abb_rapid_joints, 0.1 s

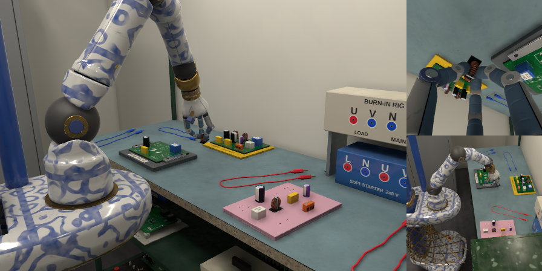R joints 6 29 38 113 -40 29 -51, 514 215 111, 30 14 -94, -34 94 3, 5, tips 0 -15 146, 5 6 144, -6 6 145. Torso joints 509. Base. Camera -96 -794 444, 50 82 -27, 85 -53 -3
MoveAbsJ [5.7,29.3,38.3,113.0,-39.6,28.5,-51.3], vmax, fine, tool0;
g_MoveTo 5.3;
Set_thumb [0.0,-15.4,146.3];
Set_index [4.6,6.3,144.2];
Set_middle [-6.1,6.2,144.9];
Set_torso [509.0];
Set_base [0.0,0.0,0.0];

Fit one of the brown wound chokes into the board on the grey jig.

MoveAbsJ [1.4,33.7,43.7,109.2,-46.0,31.9,-61.1], vmax, fine, tool0;
g_MoveTo 15.8;
Set_thumb [0.0,7.6,132.8];
Set_index [-17.9,-9.9,124.8];
Set_middle [17.2,-9.8,124.4];
